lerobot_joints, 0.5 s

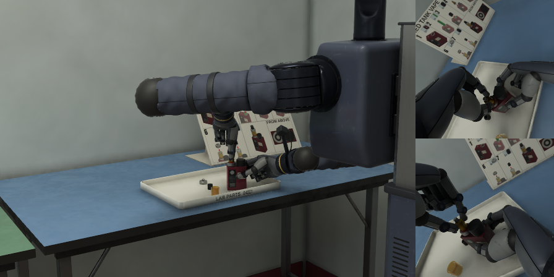R joints 30 32 -74 114 -29 -63 152, 510 -2 51, 54 73 -42, 80 -59 0, 23, tips 15 27 124, 24 65 126, 6 66 125, -10 43 56, -22 42 51. L joints 84 34 -94 106 63 -52 34, 523 18 113, 0 0 -100, -69 72 0, 4, tips 15 -33 124, 17 -59 126, 7 -45 63, -10 -42 56, -22 -42 51. Torso joints 635. Base. Camera -810 1141 532, 77 -60 -21, -62 -79 -2
{"right_j1.pos": 30.4, "right_j2.pos": 31.8, "right_j3.pos": -74.2, "right_j4.pos": 114.3, "right_j5.pos": -29.1, "right_j6.pos": -63.1, "right_j7.pos": 151.8, "right_grip.pos": 24, "right_thumb_x.pos": 15.1, "right_thumb_y.pos": 27.4, "right_thumb_z.pos": 124.3, "right_index_x.pos": 23.9, "right_index_y.pos": 64.9, "right_index_z.pos": 125.8, "right_middle_x.pos": 5.9, "right_middle_y.pos": 65.9, "right_middle_z.pos": 125.1, "right_ring_x.pos": -9.8, "right_ring_y.pos": 43.0, "right_ring_z.pos": 56.0, "right_little_x.pos": -21.8, "right_little_y.pos": 42.0, "right_little_z.pos": 50.6, "left_j1.pos": 83.5, "left_j2.pos": 34.0, "left_j3.pos": -94.0, "left_j4.pos": 106.4, "left_j5.pos": 63.0, "left_j6.pos": -51.9, "left_j7.pos": 34.4, "left_grip.pos": 4, "left_thumb_x.pos": 14.6, "left_thumb_y.pos": -33.2, "left_thumb_z.pos": 123.8, "left_index_x.pos": 16.7, "left_index_y.pos": -58.5, "left_index_z.pos": 125.7, "left_middle_x.pos": 6.6, "left_middle_y.pos": -45.3, "left_middle_z.pos": 63.0, "left_ring_x.pos": -9.8, "left_ring_y.pos": -41.9, "left_ring_z.pos": 56.3, "left_little_x.pos": -21.8, "left_little_y.pos": -41.5, "left_little_z.pos": 51.3, "t1.pos": 635.1, "forward.pos": 0.0, "left.pos": 0.0, "turn_left.pos": 0.0}

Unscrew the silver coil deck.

{"right_j1.pos": 30.7, "right_j2.pos": 32.0, "right_j3.pos": -74.0, "right_j4.pos": 115.1, "right_j5.pos": -28.4, "right_j6.pos": -63.7, "right_j7.pos": 151.3, "right_grip.pos": 8, "right_thumb_x.pos": 18.7, "right_thumb_y.pos": 58.3, "right_thumb_z.pos": 112.3, "right_index_x.pos": 21.1, "right_index_y.pos": 45.9, "right_index_z.pos": 119.0, "right_middle_x.pos": 5.4, "right_middle_y.pos": 53.8, "right_middle_z.pos": 120.6, "right_ring_x.pos": -10.1, "right_ring_y.pos": 42.4, "right_ring_z.pos": 55.8, "right_little_x.pos": -21.1, "right_little_y.pos": 41.2, "right_little_z.pos": 51.3, "left_j1.pos": 81.7, "left_j2.pos": 21.0, "left_j3.pos": -92.0, "left_j4.pos": 107.6, "left_j5.pos": 44.2, "left_j6.pos": -91.7, "left_j7.pos": 96.2, "left_grip.pos": 0, "left_thumb_x.pos": 17.4, "left_thumb_y.pos": -47.5, "left_thumb_z.pos": 119.2, "left_index_x.pos": 18.6, "left_index_y.pos": -43.3, "left_index_z.pos": 120.2, "left_middle_x.pos": 6.6, "left_middle_y.pos": -44.8, "left_middle_z.pos": 63.2, "left_ring_x.pos": -9.9, "left_ring_y.pos": -41.7, "left_ring_z.pos": 56.5, "left_little_x.pos": -21.3, "left_little_y.pos": -40.8, "left_little_z.pos": 51.4, "t1.pos": 629.9, "forward.pos": 0.0, "left.pos": 0.0, "turn_left.pos": 0.0}
